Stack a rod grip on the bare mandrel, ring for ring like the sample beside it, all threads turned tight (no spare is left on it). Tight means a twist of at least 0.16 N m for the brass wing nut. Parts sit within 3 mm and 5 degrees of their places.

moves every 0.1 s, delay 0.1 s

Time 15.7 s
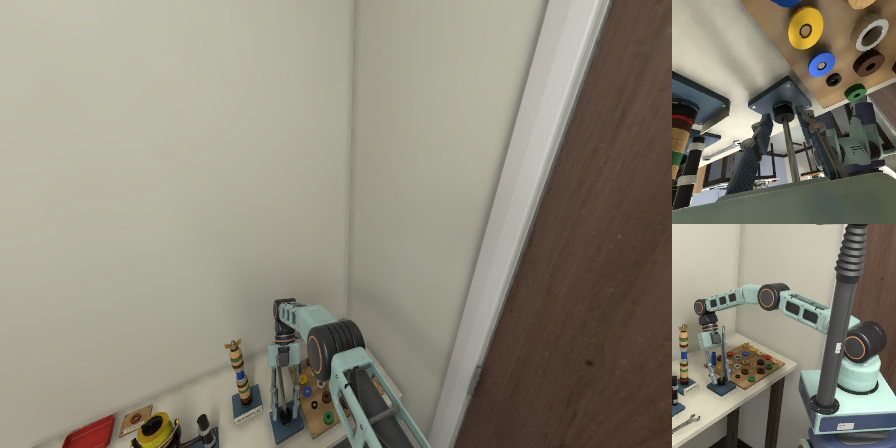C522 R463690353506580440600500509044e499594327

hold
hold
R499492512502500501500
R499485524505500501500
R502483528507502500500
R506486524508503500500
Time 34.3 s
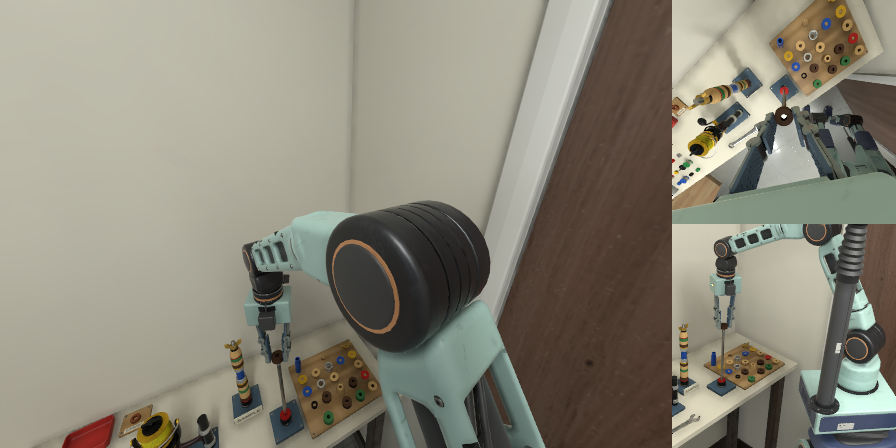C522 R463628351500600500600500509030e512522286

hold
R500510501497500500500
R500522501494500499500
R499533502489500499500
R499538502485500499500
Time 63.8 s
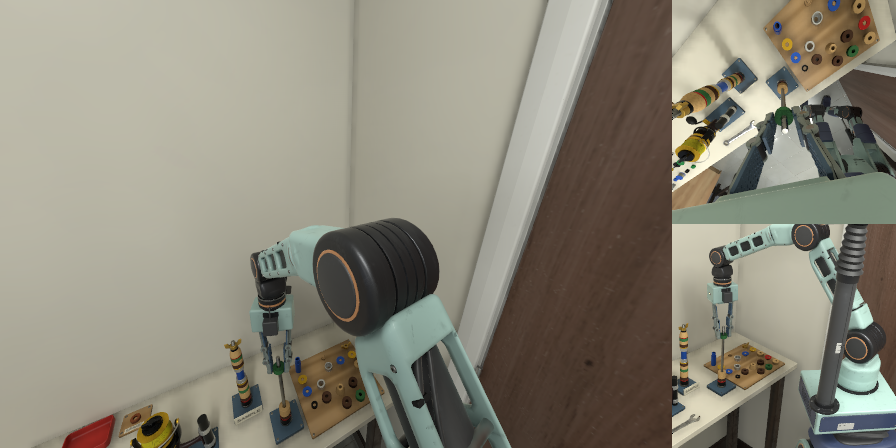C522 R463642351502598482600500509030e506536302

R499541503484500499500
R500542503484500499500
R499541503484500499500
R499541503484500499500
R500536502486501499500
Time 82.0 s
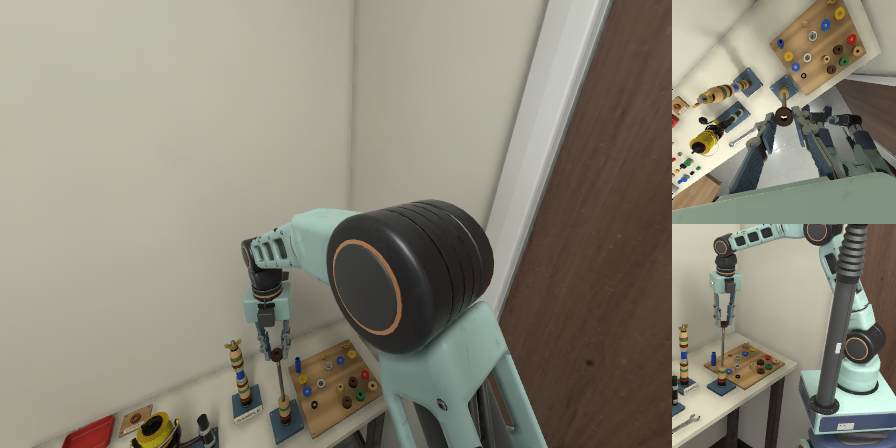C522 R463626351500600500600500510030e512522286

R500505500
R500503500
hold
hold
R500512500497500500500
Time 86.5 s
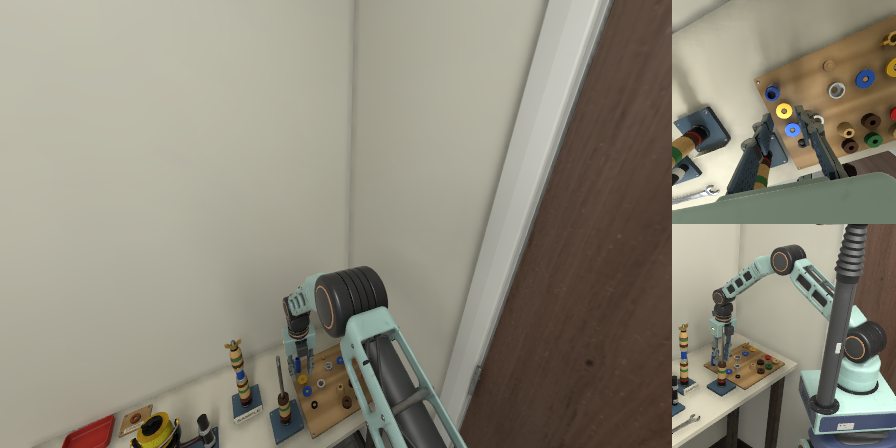C522 R472685379500600500594500534041e505558320

R500513500
R500517500
R500516500
R500512500
R500505500
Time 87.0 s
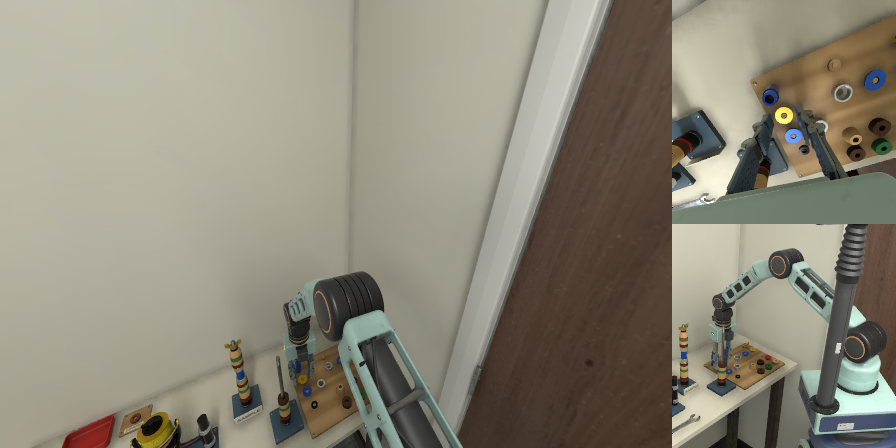C522 R472692378500600500594500534041e504563322

hold
R500500500500499500483
hold
R500500500500500500500
hold
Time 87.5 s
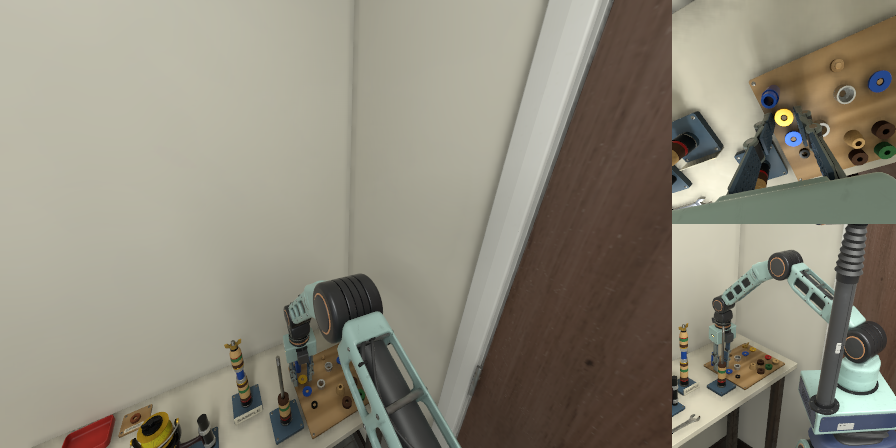C522 R472693379500600500594500535031e504563322

hold
hold
R500500500500500500490
hold
hold
hold
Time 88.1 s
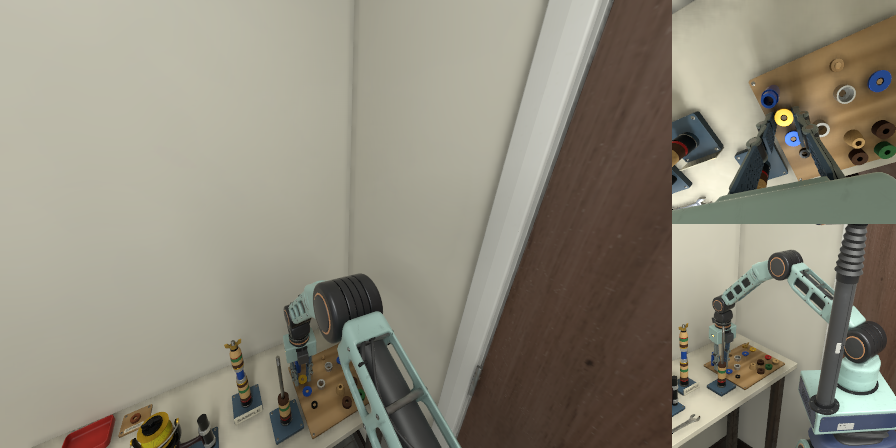C522 R472693379500600500594500535029e504563322

hold
R500488500500501500500
R500474500500502500500
R500461499500503500500
R500453499500503500500
R500449499499504499500
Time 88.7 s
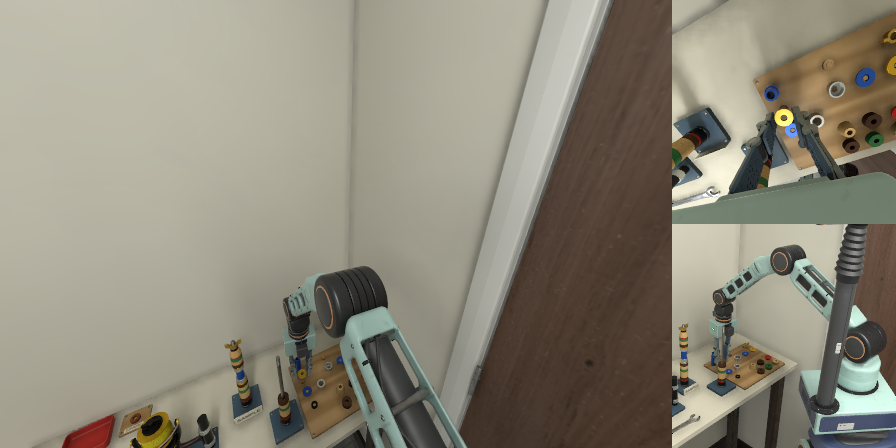C522 R472680379499600501595500532029e506553317

R499449498499504499500
R498451498499504500500
R498451497500504500500
R497451496500504500500
R495451494499504500500
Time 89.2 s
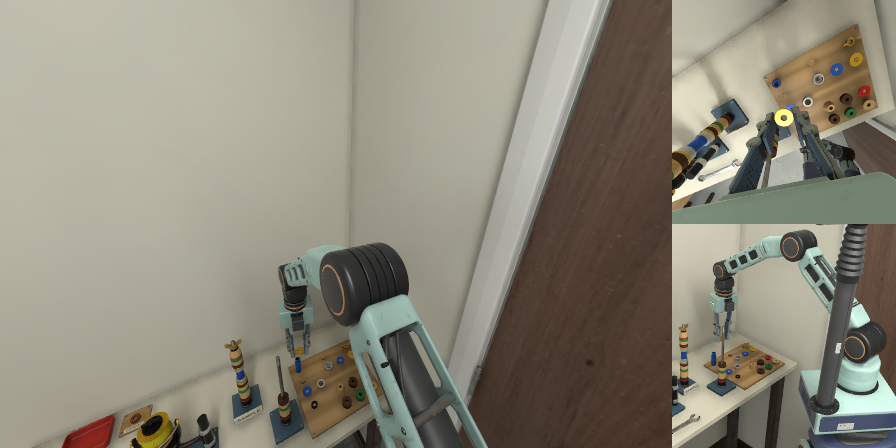C522 R471653377500600501597500525029e509540308

R494452493499504500500
R492454489500504500500
R490462481500504500500
R489474472500504499500
R490485463499505499500
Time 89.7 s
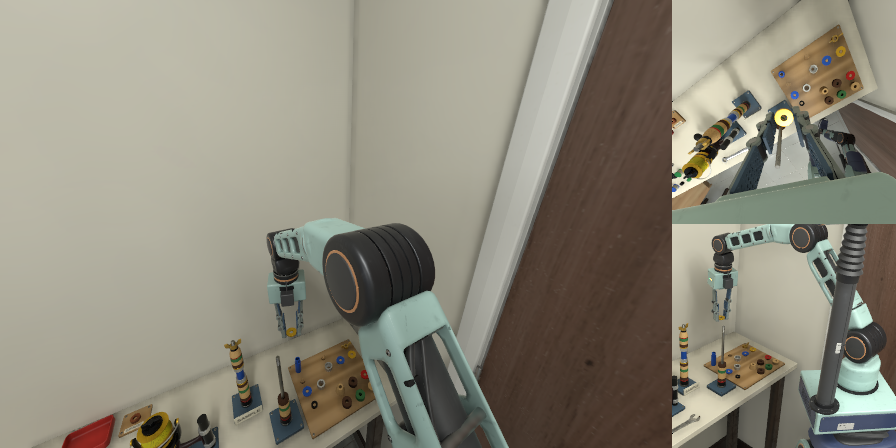C522 R466629370500600501599500517029e510529297

R492493456499505500500
R495499461500504500500
R497501471500503500500
R498502485
R499501496
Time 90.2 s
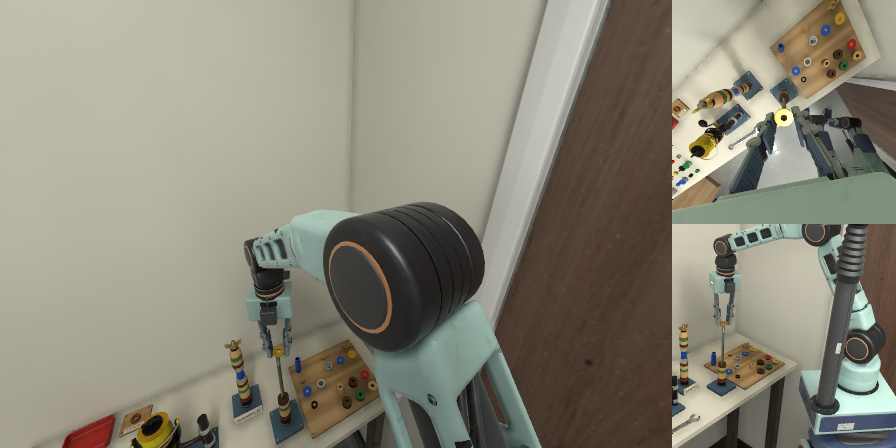C522 R463626351500600501600500510029e512521286

R500500500499500500500
hold
R500500500500500500506
R500502500
R500504500
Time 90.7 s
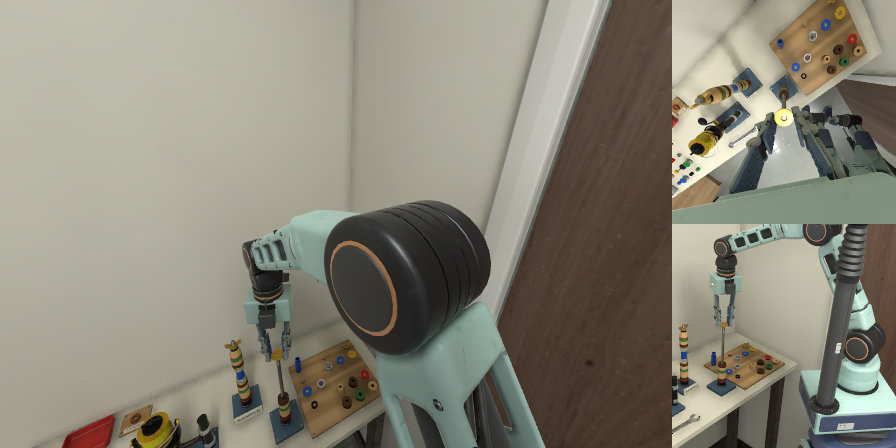C522 R463627351500600500600500509030e512522286

R500505500
R500505500
R500505500
hold
hold
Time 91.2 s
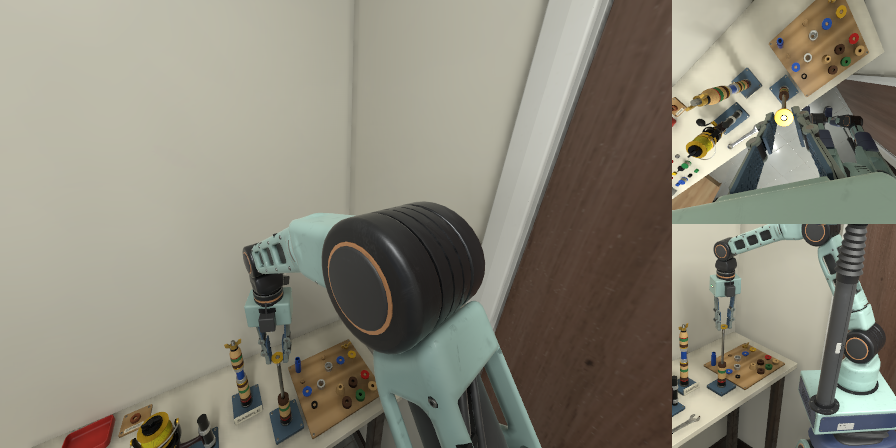C522 R463629351500600500600500509030e511522287

hold
R499514501497500500500
R499528501493500499500e488515518
R500541502489500499500
R500546503486500499500
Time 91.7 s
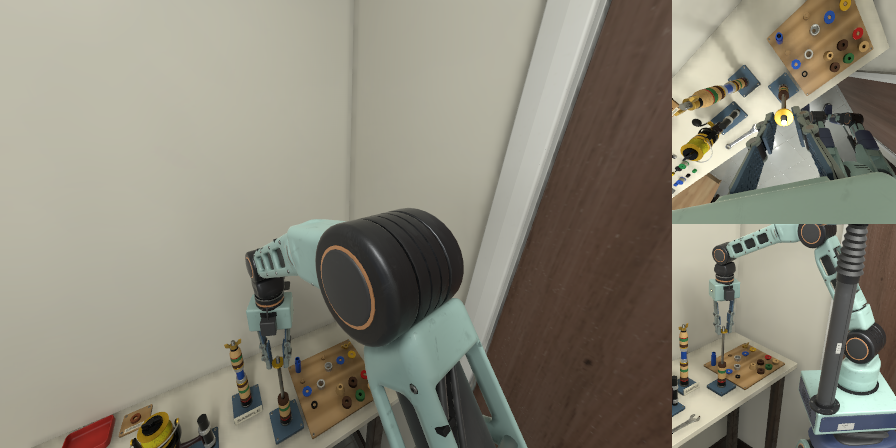C522 R463637351501600493600500509030e507529294

R500550503484500499500
R499549503484500499500
R499543502487500499500
R500534501490500499500
R500521501495500500500
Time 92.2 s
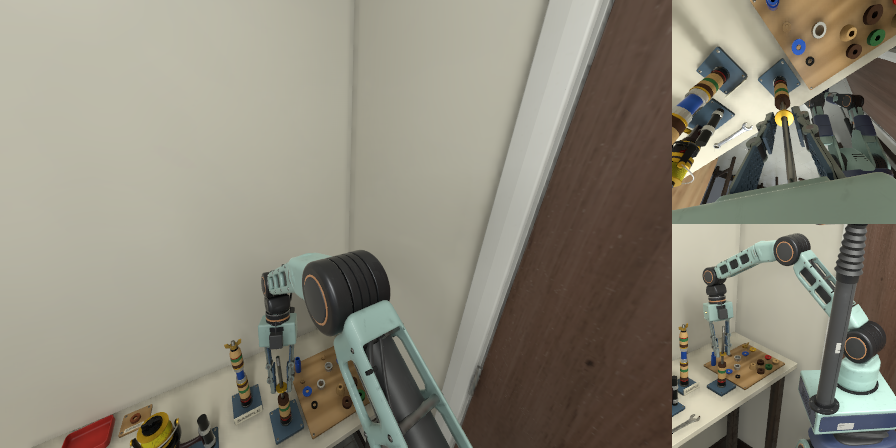C522 R463662352504594465600500510030e501553314

R500509500499500500511
hold
hold
hold
hold
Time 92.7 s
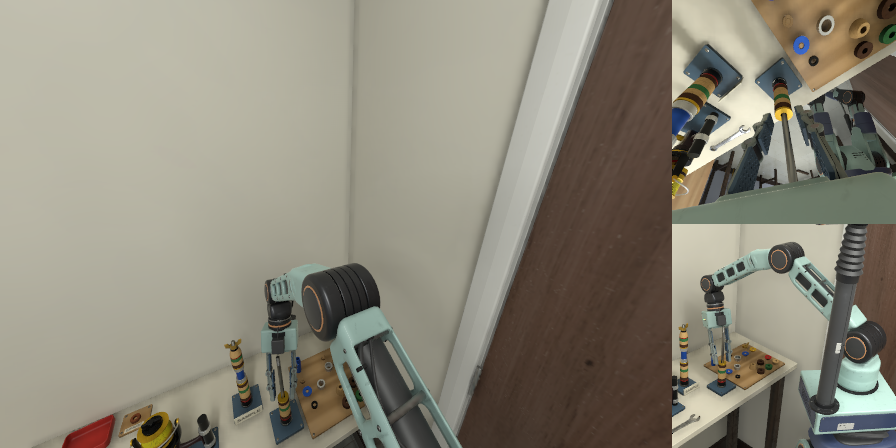C522 R463666352504593463600500510041e501554315

hold
R498499514502500501500
R498499528504500501500
R502501540505501500500
R508505546507503500500
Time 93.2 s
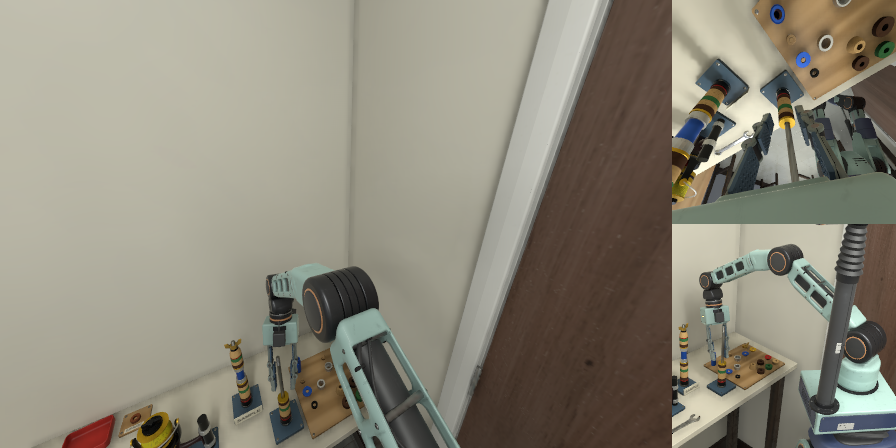C522 R463666363503594467600500509041e501560318

R519512542509505501500
R529518534510507501500
R536522528511509501500
R539524525511509500497
R540524524511509499500
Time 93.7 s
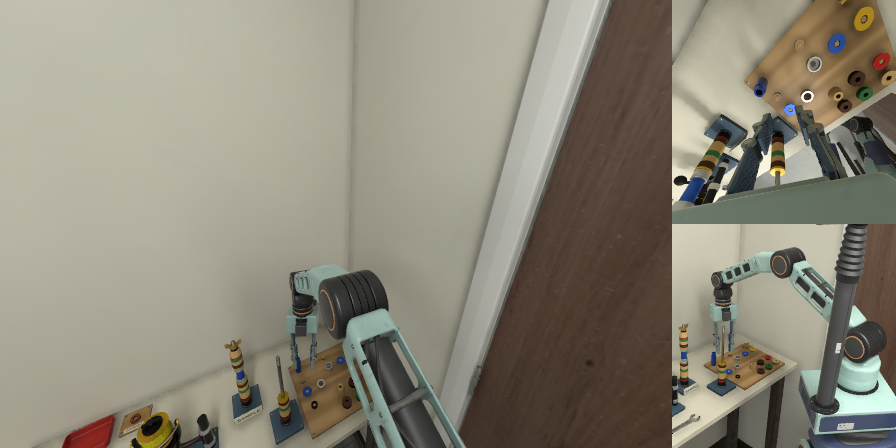C522 R478676381499599485600500496040e508561322

R538524522511509499500
R532520519510508499500
R524514514508506499500
R512507507
hold
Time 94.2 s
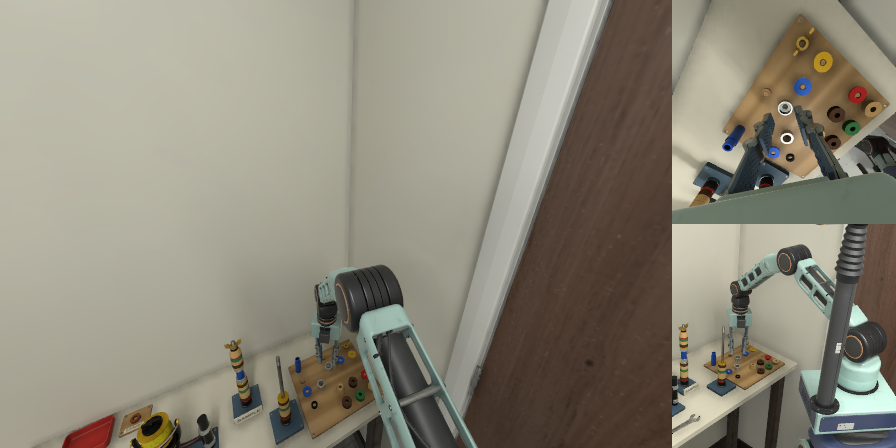C522 R494685390500600500599500483038e512560324

hold
hold
R500500500
hold
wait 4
R500507500
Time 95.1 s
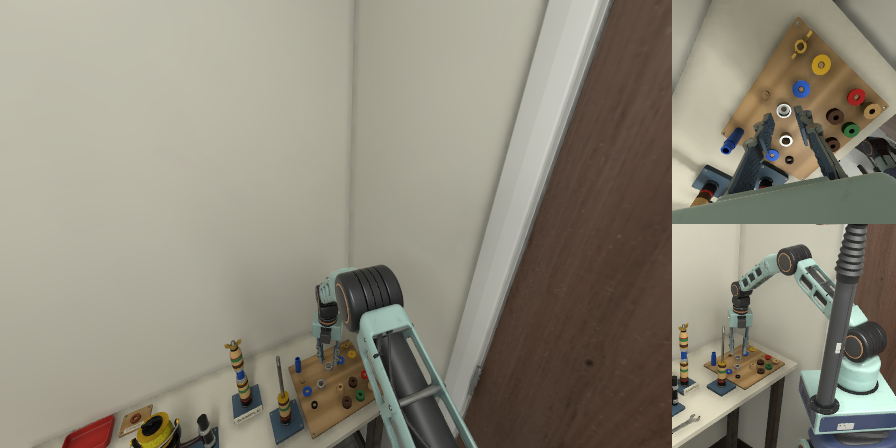C522 R494685390500600500599500483038e512560324

R500513500
R500517500
R500516501
R500511500
R500505500
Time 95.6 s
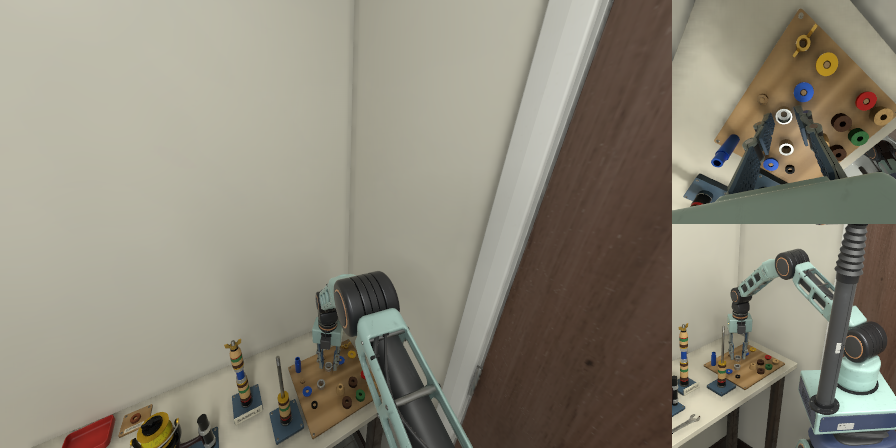C522 R494693390500600499599500483038e512565326

R500501500
hold
R500500500500500500484
R500500500
hold
hold
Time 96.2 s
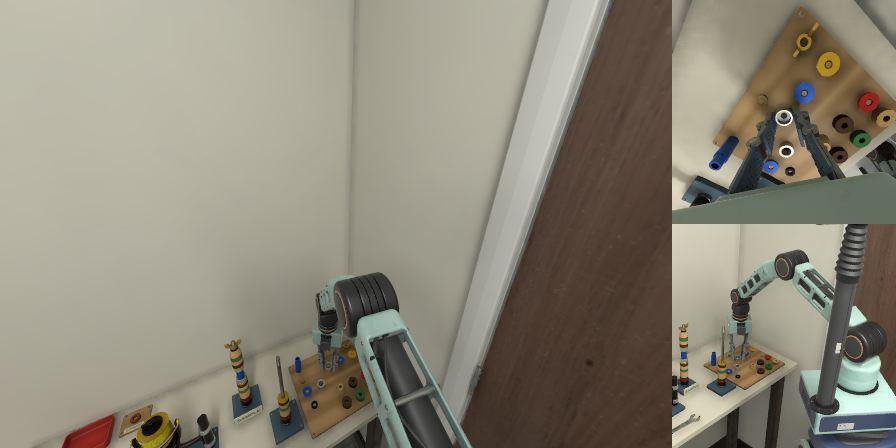C522 R494693390500600500599500483027e512566326

hold
hold
R500500500500500500490
hold
hold
hold
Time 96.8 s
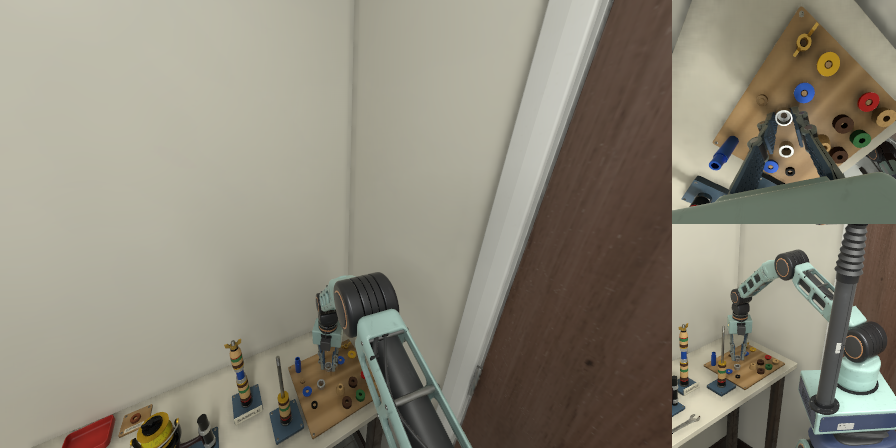C522 R494693390500600500599500483027e512566326

hold
R501487501
R502472503500499500500
R503459504500497500500
R503452504500497500500
R502448502500497500500
